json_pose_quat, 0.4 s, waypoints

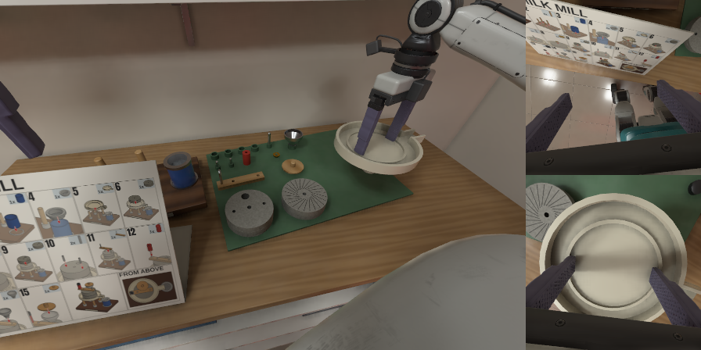R 378 -509 197, 0 0 -100, 2 -100 0, 112. L 416 145 373, 0 0 -100, 0 -100 0, 128. Base. Head -30 43. Camera 142 -42 494, 63 -37 -68, -50 -87 0
{"right": {"position": [0.378, -0.509, 0.197], "rotation": [0.001, -1.000, -0.009, 0.000], "gripper": 0.112}, "left": {"position": [0.416, 0.145, 0.373], "rotation": [0.001, -1.000, 0.000, 0.000], "gripper": 0.128}, "base": [0.000, 0.000, 0.000], "head": [-0.525, 0.752]}

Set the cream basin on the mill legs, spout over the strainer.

{"right": {"position": [0.376, -0.507, 0.202], "rotation": [0.001, -1.000, -0.010, 0.000], "gripper": 0.123}, "left": {"position": [0.416, 0.146, 0.373], "rotation": [0.000, -1.000, 0.000, -0.001]}}
